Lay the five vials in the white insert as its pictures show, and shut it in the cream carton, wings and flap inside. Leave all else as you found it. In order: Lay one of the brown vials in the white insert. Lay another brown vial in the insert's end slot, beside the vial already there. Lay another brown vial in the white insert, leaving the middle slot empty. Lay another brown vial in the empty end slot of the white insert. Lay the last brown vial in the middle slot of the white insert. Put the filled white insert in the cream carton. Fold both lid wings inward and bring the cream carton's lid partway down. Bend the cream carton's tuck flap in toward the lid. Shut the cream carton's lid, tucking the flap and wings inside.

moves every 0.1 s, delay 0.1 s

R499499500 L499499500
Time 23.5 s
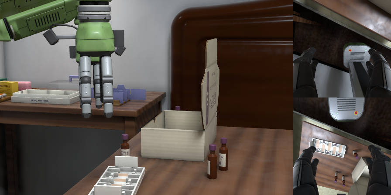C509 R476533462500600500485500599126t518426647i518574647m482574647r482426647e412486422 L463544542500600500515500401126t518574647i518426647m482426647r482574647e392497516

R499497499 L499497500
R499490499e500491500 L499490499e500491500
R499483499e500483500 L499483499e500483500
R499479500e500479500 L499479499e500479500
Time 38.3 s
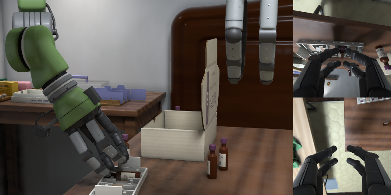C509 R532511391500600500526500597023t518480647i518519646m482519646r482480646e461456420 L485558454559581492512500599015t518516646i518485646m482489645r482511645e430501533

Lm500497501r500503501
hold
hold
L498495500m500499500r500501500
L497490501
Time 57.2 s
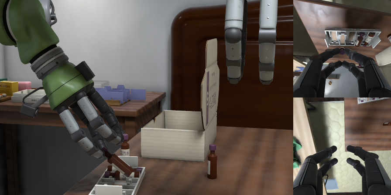C509 R532511391500600500526500597023t518480647i518519646m482519646r482480646e461456420 L484547439558581492513500599008t518512646i518488646m482493644r482507644e432492520

L499514501i500508497
L499517501
L498516501
L497514501m500502499r500498499
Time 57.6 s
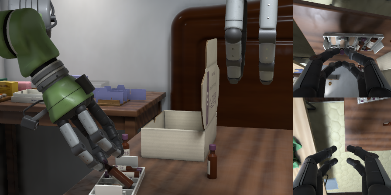C509 R532511391500600500526500597023t518480647i518519646m482519646r482480646e461456420 L483553439558581493513500599008t518511647i518488646m482493644r482506644e432494519

L497513502t500495498i500507498
L498511501
L499508501m500502500
L499505501t500496499i500505498m500501500r500499500
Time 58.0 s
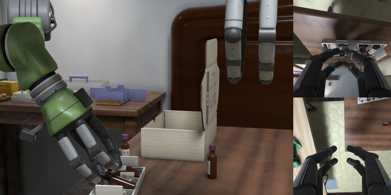C509 R532511391500600500526500597023t518480647i518519646m482519646r482480646e461456420 L483558439558581493513500599008t518511646i518487647m482493644r482507644e432494519

Lt500499500i500502500
L500501502t500501500i500499500m500500499r500501500
Lt500501500i500499500m500499500r500501500
Lt500502500i500498500m500498500r500502500
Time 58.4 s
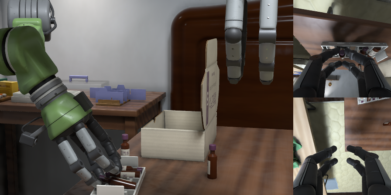C509 R532511391500600500526500597023t518480647i518519646m482519646r482480646e461456420 L483559440558581493513500599010t518513647i518486647m482492644r482508645e432495519

Lt500503500i500497500m500497500r500503500
Lm500497500r500503500
Lt500502500m500495501r500505501
Lt500502500
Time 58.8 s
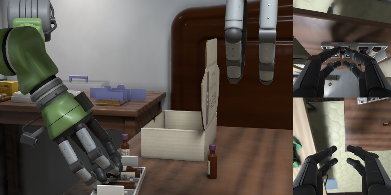C509 R532511391500600500526500597023t518480647i518519646m482519646r482480646e461456420 L483559440558581492513500599015t518515647i518483647m482489645r482511645e432495519

hold
hold
hold
L500499501
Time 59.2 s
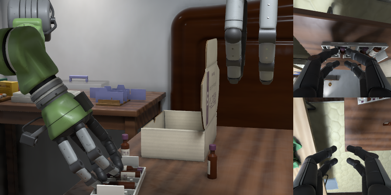C509 R532511391500600500526500597023t518480647i518519646m482519646r482480646e461456420 L483559440558581492513500599016t518516647i518484647m482486645r482514646e432495519

hold
hold
L500500500m500499500r500501500
Lm500498501r500502501
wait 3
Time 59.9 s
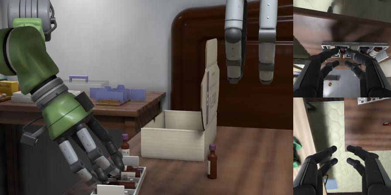C509 R532511391500600500526500597023t518480647i518519646m482519646r482480646e461456420 L483559439558581492513500599016t518516647i518484646m482485646r482515647e433495519

Li500499500
L500500501
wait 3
L499496502
L497490503500499499500
L496480506500497500500
L497473511499494501500t500502500i500498500m500497500r500503500
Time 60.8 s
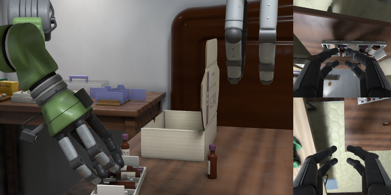C509 R532511391500600500526500597023t518480647i518519646m482519646r482480646e461456420 L482555440558581493511500599017t518516647i518483647m482485646r482515647e432494520

L504470524499486503500t500508500i500492500m500491500r500509500
R499499503 L511472537500479504500t500513500i500487500m500486500r500514500
R499499507 L519476546500472505500t500515500i500485500m500484500r500516500
R498500514500498499500 L525481551499468506500t500510500m500489500r500511500
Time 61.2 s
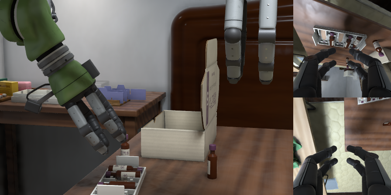C509 R532511391500600500526500597023t518480647i518519646m482519646r482480646e461456420 L485545451555583504491501600037t518527647i518474647m482474646r482526647e432492523

R496503524499496498500 L528485554499467507500
R494507532499493497500 L528487555498467506500
R494510538499490496500 L528487556497467506500
R494513539499488495500 L528487557496467506500
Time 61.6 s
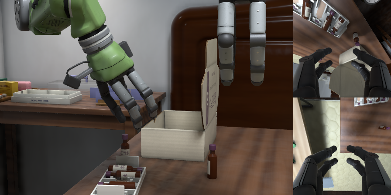C509 R530513403504600499517500599023t518480647i518519646m482519646r482480646e455462427 L497538476538589525443501582052t518534647i518466647m482466646r482534647e435487528

R493515539499487494500 L528488557496467505500
R493516538500486494500e487512511 L527489557495467505500e510494505
R494516538501486494500 L526488556494467504500
R494517538501486493500 L525488557493467504500
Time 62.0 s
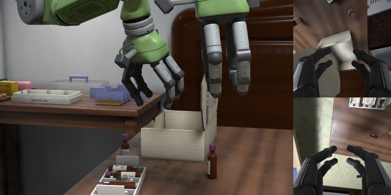C509 R528520419512599500498500600023t518480647i518519646m482519646r482480646e446469435 L507534499518594530412501548052t518534647i518466647m482466646r482534647e439484531

R493518538500485493500 L524489558492468503500
R493516537501485493500 L522489559490469502500
R493516537502486494500 L521489559489469501500
R494518537502486494500 L521489560489469500500
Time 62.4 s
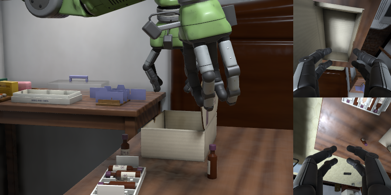C509 R526527434521598505477500597023t518480647i518519646m482519646r482480646e437476440 L516530523502598520400501504052t518534647i518466647m482466646r482534647e443480535

R495518536502486494500 L521491560488470499500
R494519535502486494500e491507504 L522492559488470497500e517497515
R495520533502487494500 L523494559489470496500
R496521529502488495500 L525495559490470495500
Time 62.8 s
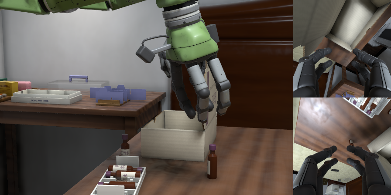C509 R524535449527595512458501591023t518480647i518519646m482519646r482480646e430481443 L525527547499600502408500462052t518534647i518466647m482466646r482534647e450477541

R497520522502491496500 L526497557492472495500
R500517515502494497500 L526498553494474495500
R500513508 L521498540496481495500
R500509504 L514498527498488496500
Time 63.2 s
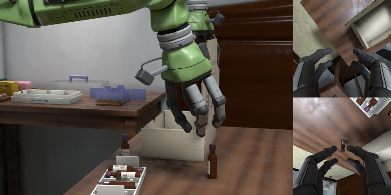C509 R524542456529594516450501587023t518480647i518519646m482519646r482480646e428483444 L535526566505600493426499433052t518534647i518466647m482466646r482534647e457475547

L506498512500495498500
L501498503
hold
hold
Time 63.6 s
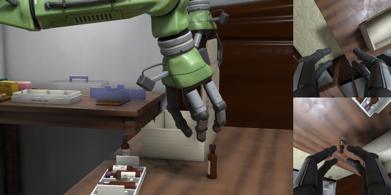C509 R524543457530594517450500587023t518480647i518519646m482519646r482480646e428484445 L538526571508599492430500428052t518534647i518466647m482466646r482534647e460474551

hold
R499500500
R498500500 L499500499
L499499498
R498499499
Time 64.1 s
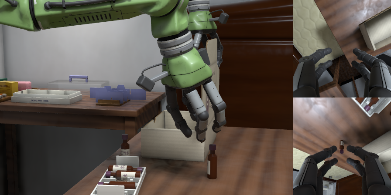C509 R524543457530594517450500587023t518480647i518519646m482519646r482480646e428484445 L538526571508599493430500428052t518534647i518466647m482466646r482534647e460475551

hold
hold
hold
R500503499
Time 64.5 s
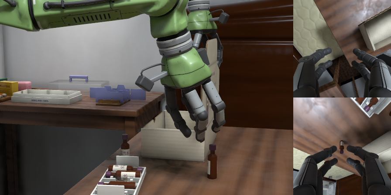C509 R524543457530594517450500587023t518480647i518519646m482519646r482480646e428484445 L538526571508599493430500428052t518534647i518466647m482466646r482534647e460475551

R500508500
R501513500
R502515500501499499500
R503515500
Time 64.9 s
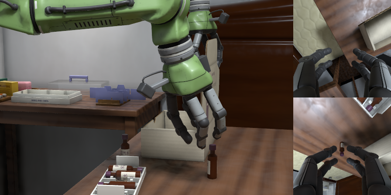C509 R525548457530594517450500586023t518480647i518519646m482519646r482480646e429485445 L538526571508599493430500428052t518534647i518466647m482466646r482534647e460475551

R502513501t500503500i500498500m500498500r500502500
R501510501t500505500i500496500m500496500r500508500
R500507500t500505500r500509500
Rt500505500i500496500m500496500r500504500
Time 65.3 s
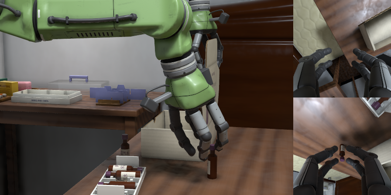C509 R526553457530594518449500586016t518484647i518516646m482516646r482486646e430487445 L538526571508599493430500428052t518534647i518466647m482466646r482534647e460475551

Rt500505500i500496500m500496500r500504500
Ri500496500m500496500
Rt500501500i500499500m500499500r500502500
Rt500504498i500494497m500493497r500508497
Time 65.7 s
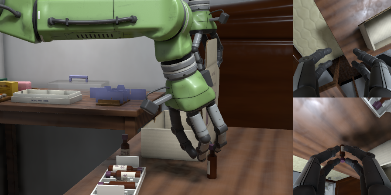C509 R526553457530594518449500586008t518489647i518513646m482514647r482488647e430487445 L538526571508599493430500428052t518534647i518466647m482466646r482534647e460475551

Rt500508496i500488495m500486494r500514494
Rt500510495i500486493m500483492r500517492
R498498499500501501500t500508496i500488495m500482492r500518491
R495492497499502503500t500503498i500496498m500488495r500512494
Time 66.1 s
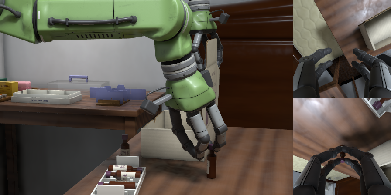C509 R526553457530594518450500586000t518494644i518506643m482513646r482489646e430487445 L538526571508599493430500428052t518534647i518466647m482466646r482534647e460475551

R490486494497504506500t500496501i500505502m500497499r500503499
R482481489494508510500
R476481485492511516500t500498501i500503501r500504498 L498499499
R472484481492514520500t500505498i500494497m500488495r500512494
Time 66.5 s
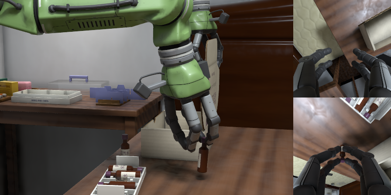C509 R519547453518598508459500591003t518491645i518510645m482514646r482488646e431483445 L538526571508599493430500428052t518534647i518466647m482466646r482534647e460475550

R470488479492515523500t500510496i500486494m500481492r500519491e519491500 Le501499500
R469491478493516525500t500509496
R469493478494516525500t500503499i500495498m500488495r500512495
R469493478495516525500t500496501i500506502m500498499r500503499
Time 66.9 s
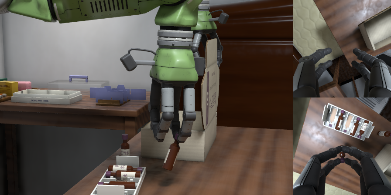C509 R506543444486599498480499598000t518494644i518506643m482513646r482489646e438478444 L538526571508599493430500428052t518534647i518466647m482466646r482534647e460474550

R469495478496516525500t500496501
R470497478498516525500i500504501m500496499r500504499
R471500479499515524500t500504498i500494497m500488495r500511495
R476505482500512520500t500510495i500486493m500481491r500518491
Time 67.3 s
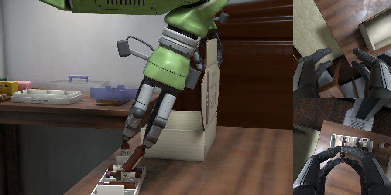C509 R495542437457590500500500600004t518490645i518510645m482514646r482489646e444472442 L537526571508599493430500428052t518534647i518466647m482466646r482534647e460474550

R482510486501509514500t500510496i500487494
R488510491501506508500t500506498i500491497m500483493r500517493
R493508496500503504500t500498501i500502501m500493498r500507498
Rt500495502i500506503m500497500r500503500
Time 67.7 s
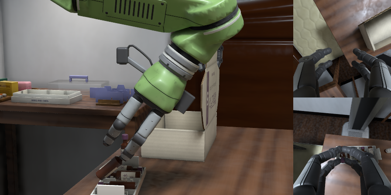C509 R488546432442581507512500599000t518493644i518506643m482513646r482489646e452470437 L538526571508599493430500428052t518534647i518466647m482466646r482534647e460474550

Ri500505502m500497499r500503499
Rt500501500i500499500m500492497r500508497
Rt500508496i500489495m500485493r500515493
Rt500510495i500486493m500481491r500519491
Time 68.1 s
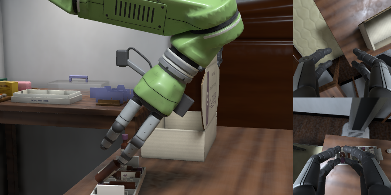C509 R488546432442581507511500599000t518493644i518507644m482513646r482489646e452470437 L538526571508599493430500428052t518534647i518466647m482466646r482534647e460474550

Rm500482492r500518491
R498501499t500501500i500497499m500489496r500511496
R498505499t500495502i500506502m500497499r500503499
R498510499
